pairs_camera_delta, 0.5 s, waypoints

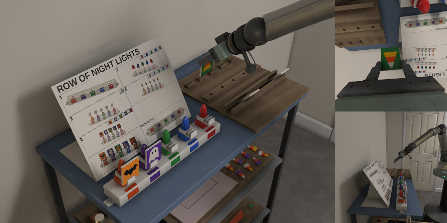R 133 -171 1251, -53 22 82, -70 43 -57, 57. Base. Camera 1703, 0 -80 -61

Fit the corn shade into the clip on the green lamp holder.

position x=-75 y=+101 z=-135 rotation rx=-1.0 ry=+0.3 rz=-0.7 grip=-8 | base forward=+0 left=+0 turn_left=+0.0
